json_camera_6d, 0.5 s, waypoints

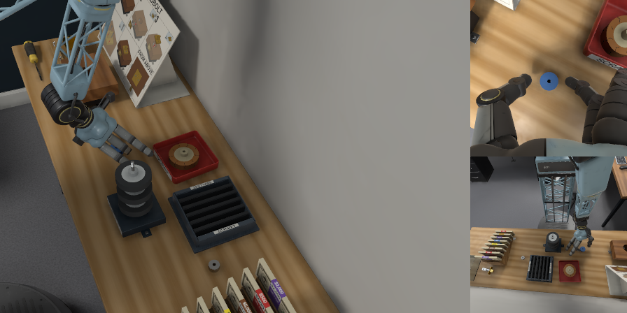R -354 -45 1489, 23 31 92, 78 51 -37, 66, tips 0 -46 176, 30 123 159, 0 43 178, -30 125 157. Camera 1944, 9 -67 -74
{"arm": {"position": [-0.354, -0.045, 1.489], "rotation": [0.583, -0.803, 0.121, 0.779, 0.510, -0.366], "gripper": 0.066, "thumb": [0.000, -0.046, 0.176], "index": [0.030, 0.123, 0.159], "middle": [0.000, 0.043, 0.178], "ring": [-0.030, 0.125, 0.157]}}

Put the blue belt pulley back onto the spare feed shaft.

{"arm": {"position": [-0.353, -0.039, 1.494], "rotation": [0.586, -0.802, 0.119, 0.777, 0.513, -0.366], "gripper": 0.063, "thumb": [0.000, -0.043, 0.176], "index": [0.030, 0.125, 0.157], "middle": [0.000, 0.041, 0.178], "ring": [-0.030, 0.125, 0.157]}}
